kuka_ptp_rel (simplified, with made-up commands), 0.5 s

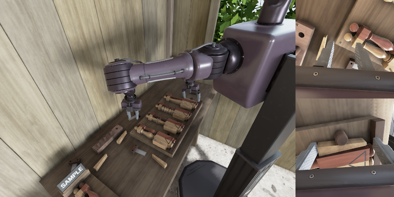R joints 75 12 -109 76 -73 -3 37, 426 -57 862, -16 -9 -98, -86 -47 18, 103. L joints 92 80 -118 101 -64 -5 -106, 389 435 932, 0 0 -100, -59 -80 0, 39. Torso joints 848. Base. Camera -259 608 1546, 74 -32 -59, -43 -90 -6

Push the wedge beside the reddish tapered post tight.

R: PTP_REL {A1 0.46, A2 0.54, A3 -0.85, A4 1.59, A5 0.38, A6 0.25, A7 1.04}
R: GRIP(101.4)
L: PTP_REL {A1 0.04, A2 0.01, A3 0.02, A4 0.04, A5 -0.06, A6 -0.01, A7 0.03}
